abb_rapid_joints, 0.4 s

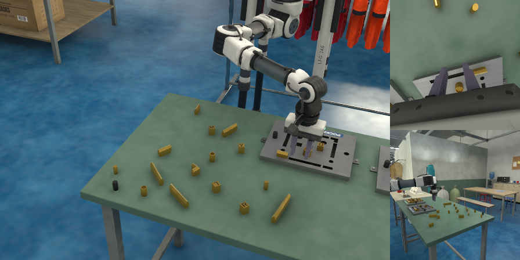R joints 24 97 -93 88 97 -87 -112, 770 197 93, 0 0 -100, -7 -100 0, 32. Torso joints 661. Base. Camera 1891 287 927, -76 -30 -57, -37 93 1
MoveAbsJ [23.6,97.0,-93.5,88.4,96.8,-86.9,-111.5], vmax, fine, tool0;
g_MoveTo 32.2;
Set_torso [660.8];
Set_base [0.0,0.0,0.0];

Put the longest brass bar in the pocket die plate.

MoveAbsJ [23.7,97.1,-93.4,88.7,96.8,-86.9,-111.3], vmax, fine, tool0;
Set_base [41.7,-3.2,-1.1];
